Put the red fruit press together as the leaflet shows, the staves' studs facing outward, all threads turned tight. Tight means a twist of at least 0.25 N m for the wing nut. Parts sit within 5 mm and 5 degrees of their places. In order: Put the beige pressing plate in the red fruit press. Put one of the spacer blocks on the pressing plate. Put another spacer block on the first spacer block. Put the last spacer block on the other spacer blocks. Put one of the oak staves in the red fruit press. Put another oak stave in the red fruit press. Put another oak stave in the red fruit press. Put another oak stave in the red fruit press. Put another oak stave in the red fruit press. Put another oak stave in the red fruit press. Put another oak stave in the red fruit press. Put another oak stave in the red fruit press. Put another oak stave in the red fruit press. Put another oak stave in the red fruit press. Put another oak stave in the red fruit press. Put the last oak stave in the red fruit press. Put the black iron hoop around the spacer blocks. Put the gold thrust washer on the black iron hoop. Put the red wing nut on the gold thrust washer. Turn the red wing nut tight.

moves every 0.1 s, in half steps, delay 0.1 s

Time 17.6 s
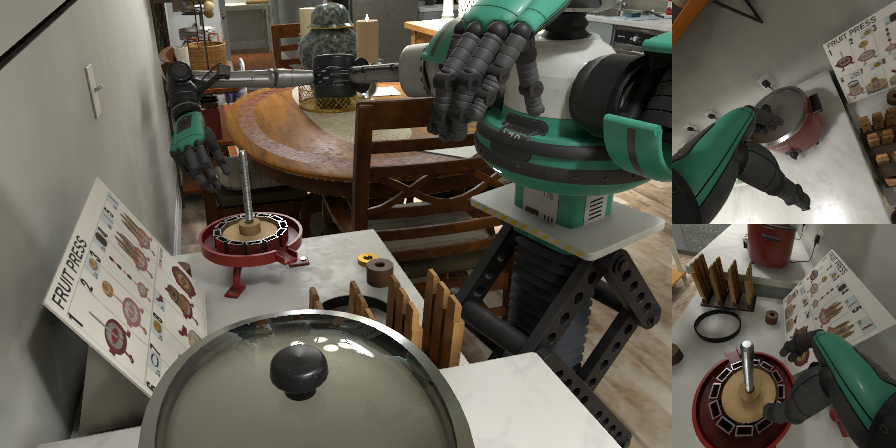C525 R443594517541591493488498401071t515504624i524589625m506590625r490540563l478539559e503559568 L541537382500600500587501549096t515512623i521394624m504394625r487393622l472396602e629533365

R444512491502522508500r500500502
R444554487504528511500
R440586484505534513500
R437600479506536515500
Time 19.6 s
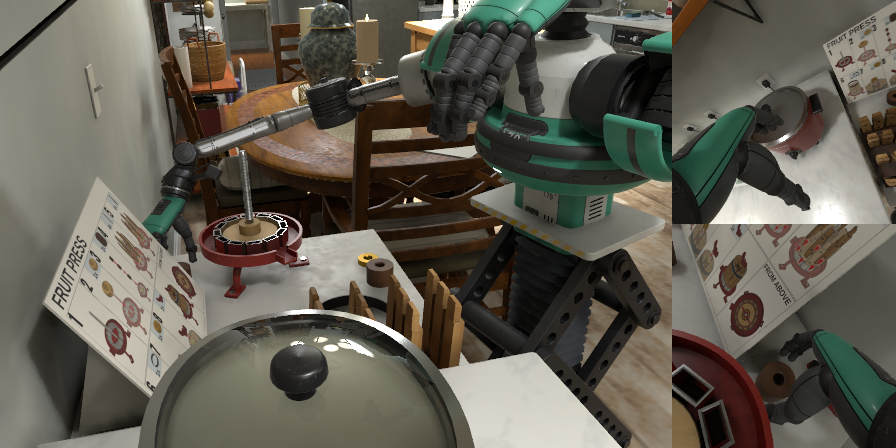C525 R420639503514598490442500418072t515503624i524590625m506590625r490540566l478539560e501572557 L541537382500600500587500549096t515512623i521394624m504394625r487393622l472396602e629533365

R502512499t500509500i500491500m500492500
Rt500513500i500488500m500488500
R500500500t500512500i500488500m500488500
Rt500502500i499499500m500499500
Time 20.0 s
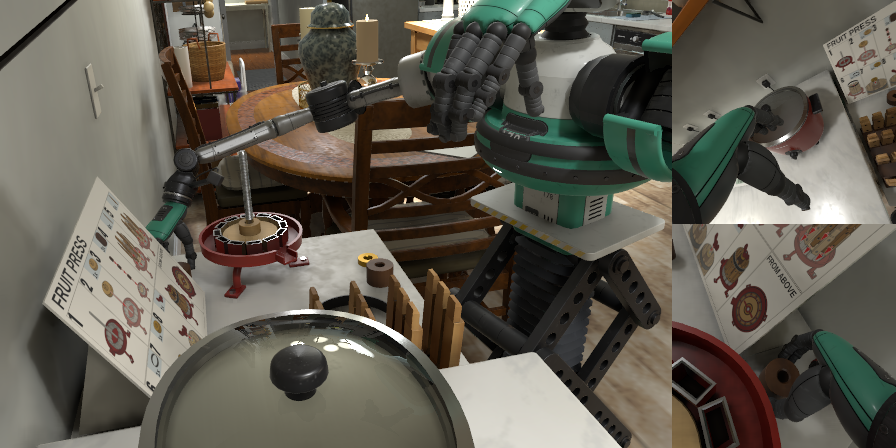C525 R420641503514598490442500418051t515514624i524579625m506580625r490540566l478539560e501573556 L541537382500600500587500549096t515512623i521394624m504394625r487393622l472396602e629533365

Rt500509499i499496499m500497499r500500499l501501498
Rt501520497i499491499m500493498r500500497
Rt502525495i499487498m500489497l501500497
R500496500r500500497l501500497
R500480500t502525494i499485497m500487497r500500497
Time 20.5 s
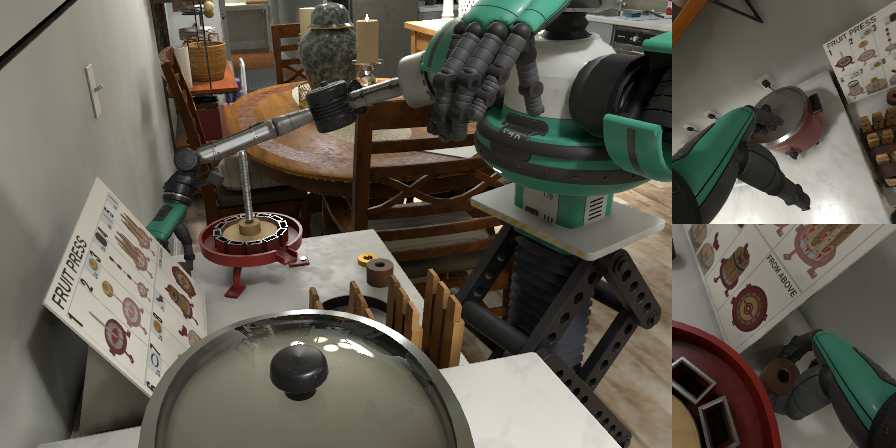C525 R420642503514598490442500418046t515517624i524578625m506578625r490540563l479539557e501573556 L541537382500600500587500549096t515512623i521394624m504394625r487393622l472396602e629533365

R498460501r500500497l500500498
R489436509r500500497l500500498
R481416518i498486498l500500498
R481402516r500501497l500501498e492458507
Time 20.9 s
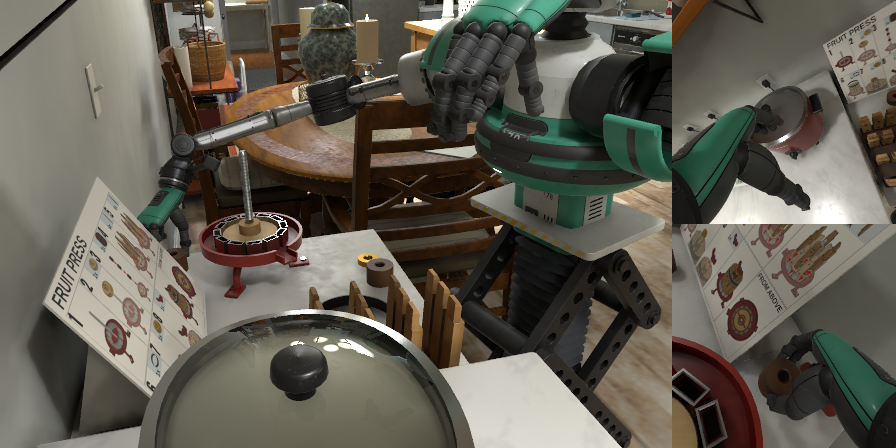C525 R419631504514599490442500418045t515517624i525577625m506578625r490540559l479540554e501570558 L541537382500600500587500549096t515512623i521394624m504394625r487393622l472396602e629533365

R487396510e493454509
R500386500
R511380491r500501499l500501499
R515380486
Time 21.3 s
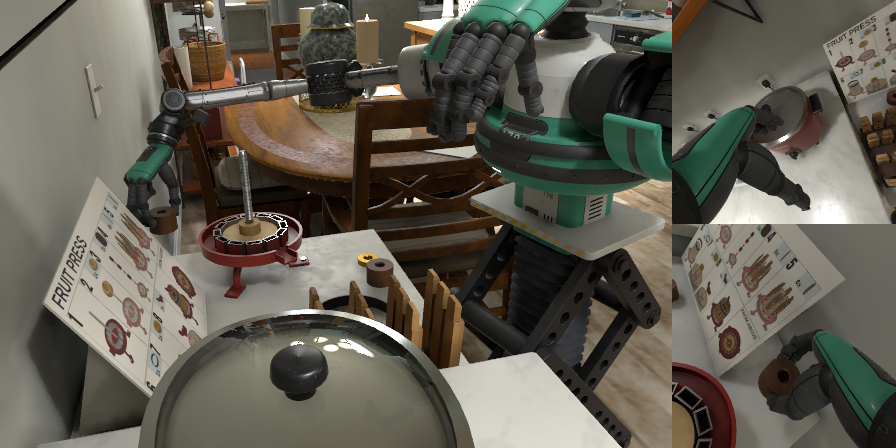C525 R417608506514599490442500418045t515517624i525577625m506578625r490541557l479541552e500561561 L541537382500600500587500549096t515512623i521394624m504394625r487393622l472396602e629532365

R515390486
R513418490r499502499l500501499
R508452493
R502480496
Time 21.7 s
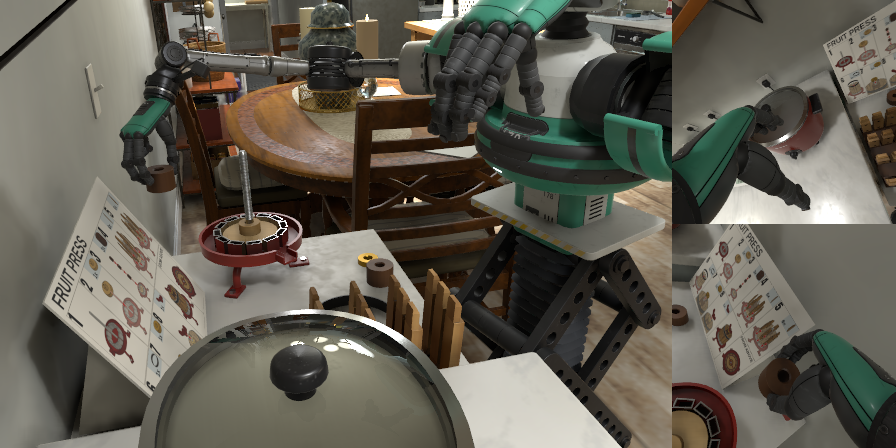C525 R420588503514599490442500418045t515517624i525577625m506578625r490542556l478542551e500555563 L541537382500600500587500549096t515512623i521394624m504394625r487393622l472396602e629532365

R500494500
hold
hold
B500500499
B496505490
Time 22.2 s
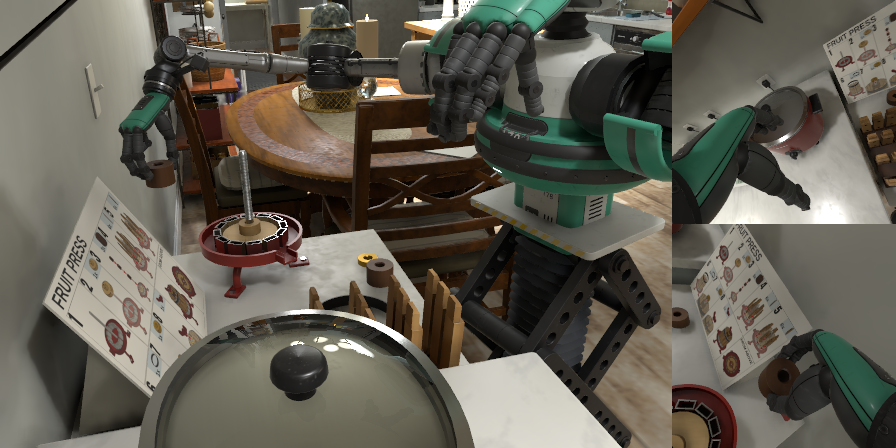C525 R420586503514598490442500418045t515517624i525577625m506578625r490543556l478542551e500554563 L541537382500600500587500549096t515512623i521394624m504394625r487393622l472396602e629532365

B490512473
B485520456
B481526445
B479529439
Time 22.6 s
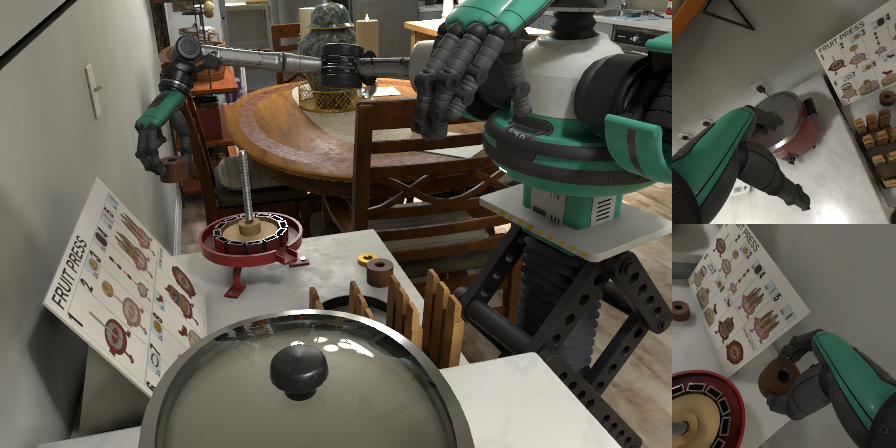C525 R426587514514598489436500423045t515517624i525577625m506578625r490543556l478542551e511554568 L538537384500600500591500542096t515512623i521394624m504394625r487393622l472396602e625532361

B480527441
B484523450
B488516465
B494507482
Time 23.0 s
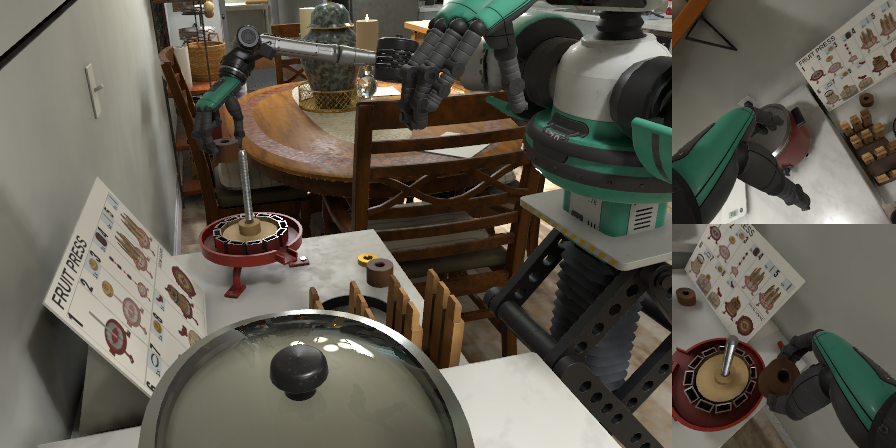C525 R449586537510599487423499436045t515517624i525577625m506578625r490543556l478542551e543554576 L536536389499600500597501525096t515512623i521394624m504394625r487393622l472396602e615532351

hold
hold
hold
hold
